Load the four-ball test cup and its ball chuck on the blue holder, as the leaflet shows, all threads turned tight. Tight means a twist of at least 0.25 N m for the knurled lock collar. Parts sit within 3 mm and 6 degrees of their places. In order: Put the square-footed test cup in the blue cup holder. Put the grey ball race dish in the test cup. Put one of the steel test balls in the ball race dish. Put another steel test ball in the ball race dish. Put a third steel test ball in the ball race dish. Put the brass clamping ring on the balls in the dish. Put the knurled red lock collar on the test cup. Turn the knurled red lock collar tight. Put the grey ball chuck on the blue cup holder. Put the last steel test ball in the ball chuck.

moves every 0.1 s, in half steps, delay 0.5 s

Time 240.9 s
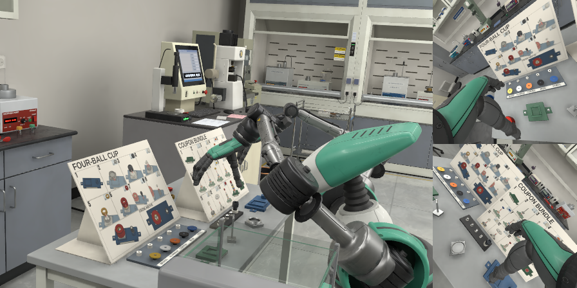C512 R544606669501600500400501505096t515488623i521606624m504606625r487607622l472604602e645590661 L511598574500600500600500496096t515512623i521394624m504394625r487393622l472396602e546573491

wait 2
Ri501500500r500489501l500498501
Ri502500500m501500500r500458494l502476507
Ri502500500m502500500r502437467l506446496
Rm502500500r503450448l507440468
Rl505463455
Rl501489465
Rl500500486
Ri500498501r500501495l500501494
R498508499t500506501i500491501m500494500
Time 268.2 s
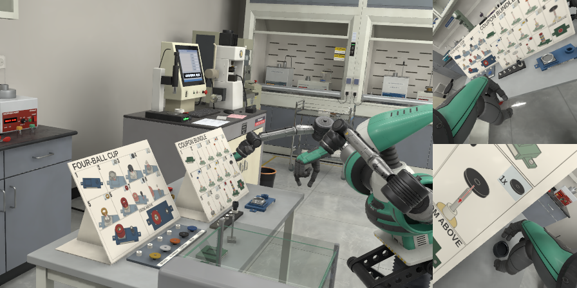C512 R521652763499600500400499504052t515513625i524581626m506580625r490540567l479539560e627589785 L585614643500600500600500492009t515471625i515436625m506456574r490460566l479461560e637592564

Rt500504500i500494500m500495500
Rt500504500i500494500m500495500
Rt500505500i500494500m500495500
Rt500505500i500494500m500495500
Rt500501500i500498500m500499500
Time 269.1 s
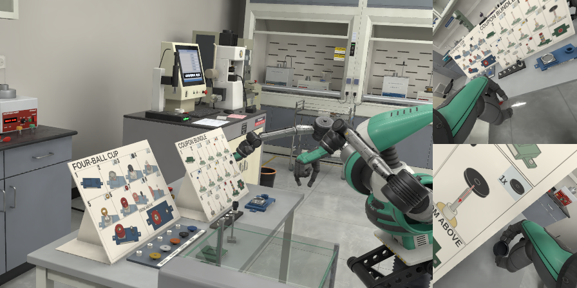C512 R521652763499600500400499504034t515521625i524569626m506569626r490540567l479539560e627589785 L585614643500600500600500492009t515471625i515436625m506456574r490460566l479461560e637592564

R500484500i499491498m500492498r500500497l501500497
R503466499t502516497r500500497
R505442498500498500500r500500497l501501498
R514428498r500500497l500500498
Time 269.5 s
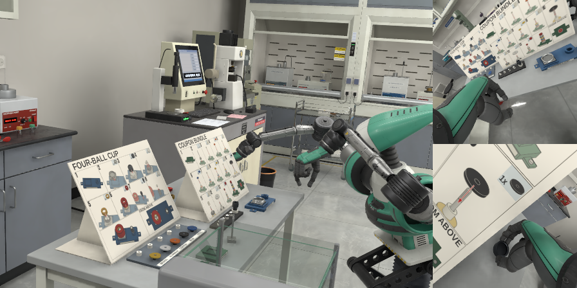C512 R521652763499600500400499504032t515522625i524568626m506569625r490540565l479539558e627589785 L585614643500600500600500492009t515471625i515436625m506456574r490460566l479461560e637592564

R538422494500496500500
R567430489r500501497l500500498
R591452485501496498500
R605476483499496497500
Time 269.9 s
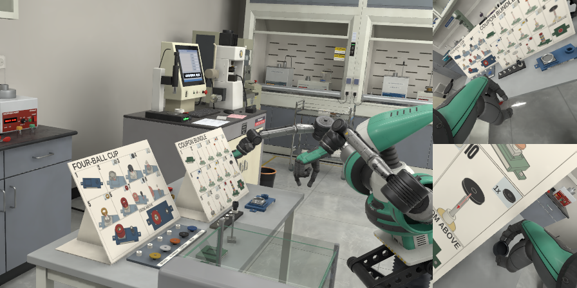C512 R521648763499600500400499504031t515522625i524568626m507568625r490540561l479539555e627589785 L585614643500600500600500492009t515471625i515436625m506456574r490460566l479461560e637592564

R610492478499496497500t501516496r499501499l500501499
R608498471499496497500
R602500457501494498500
R596502441r500502499l500501499
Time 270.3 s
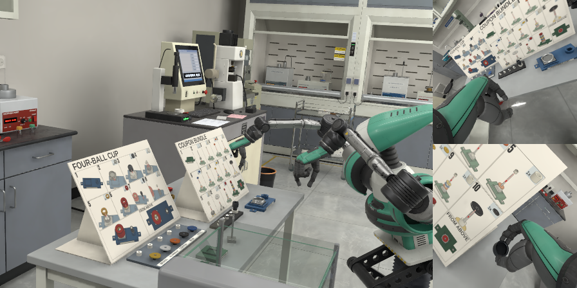C512 R531633761499600500400499502031t516522625i524568626m507568625r491540558l479539553e634587788 L585614643500600500600500492009t515471625i515436625m506456574r490460566l479461560e637592564

R584502425501496498500
R573500415501496498500
R562498405501494498500
R556498400
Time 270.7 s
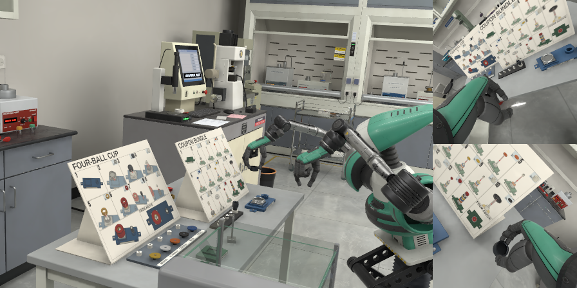C512 R553631756499600500400499499031t516522625i524568626m507568626r490541557l479540552e648602799 L585614643500600500600500492009t515471625i515436625m506456574r490460566l479461560e637592564

R552500398499496497500
R548500397499496497500
R536500395496496498500
R517500393496494498500
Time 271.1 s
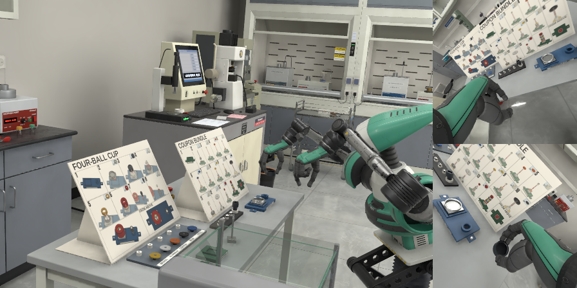C512 R569631741499600500400499496031t516522624i524568626m507568626r490543556l478541551e648616801 L585614643500600500600500492009t515471625i515436625m506456574r490460566l479461560e637592564

R477502408
R435502426498496499500
R405504449498496499500
R395506469498494499500e425496454
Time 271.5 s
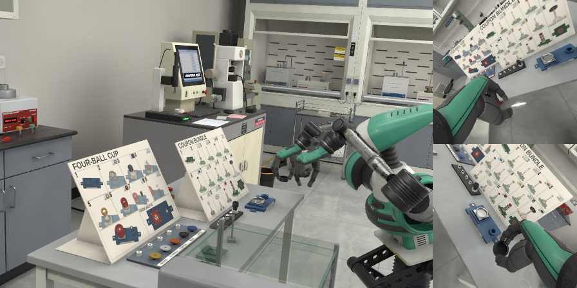C512 R579631720499600501400499493031t516522624i524568626m507568626r490543556l478541551e651590795 L585614643500600499600500492009t515471625i515436625m506456574r490460566l479461560e637592564

R407512483e424524478
R425520489497496501500e433536493
R452526493e455528497
R478530496
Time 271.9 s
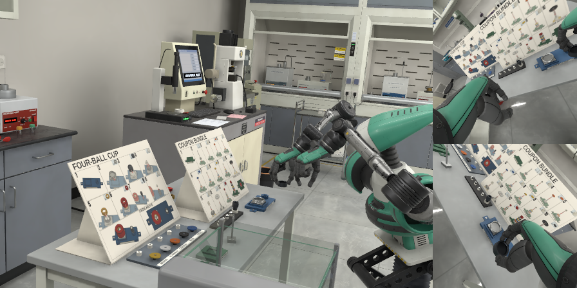C512 R572631703500600501400500490031t516522624i524568626m507568626r490543556l478541551e643570779 L585614643500600499600500492009t515471625i515436625m506456574r490460566l479461560e637592564

R492524498
R498516499
hold
R500502500
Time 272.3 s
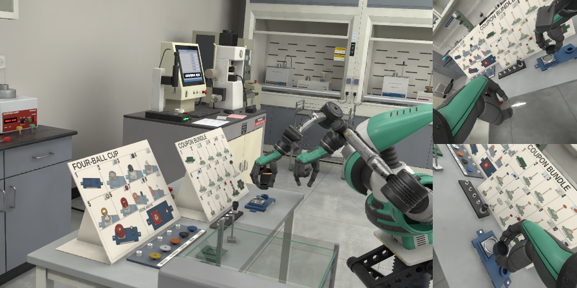C512 R554635699501600501401501487031t516522624i524568626m507568626r490543556l478541551e628571773 L585614643500600499600500492009t515471625i515436625m506456574r490460566l479461560e637592564

R500500500
hold
hold
hold
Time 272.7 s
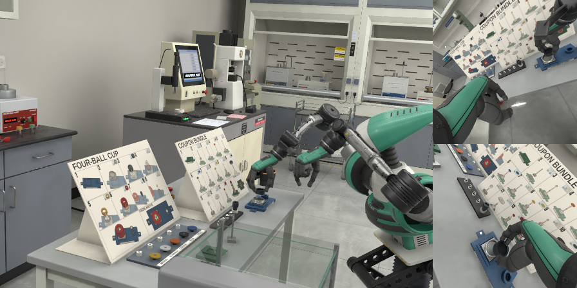C512 R553639699501600500401501487031t516522624i524568626m507568626r490543556l478541551e625574772 L585614643500600500600500492009t515471625i515436625m506456574r490460566l479461560e637592564

hold
R500500500
R499502497
R498506495
R499506493e492506498
R501506494e488512501
R501506494e489514504
